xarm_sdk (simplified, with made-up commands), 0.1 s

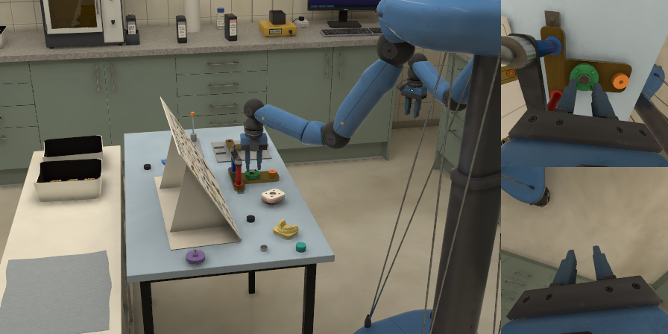R 600 -308 106, 0 0 -100, 94 34 0, 33. L 491 492 60, 1 0 -100, -35 -94 -1, 31. Base. Camera -1462 1415 1065, 82 -38 -42, -42 -91 0
right.set_servo_cartesian([600.2, -307.8, 106.1, -180.0, -0.2, 109.9])
right.set_gripper_position(298)
left.set_servo_cartesian([490.5, 492.2, 59.7, -179.6, -0.3, -20.4])
left.set_gripper_position(276)
base.move(0.0, 0.0, 0.0)

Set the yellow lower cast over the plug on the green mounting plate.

right.set_servo_cartesian([599.7, -307.8, 106.4, -180.0, -0.2, 109.9])
left.set_servo_cartesian([467.1, 496.0, 64.6, -179.8, -0.3, -34.0])
base.move(-0.2, 0.1, 0.0)
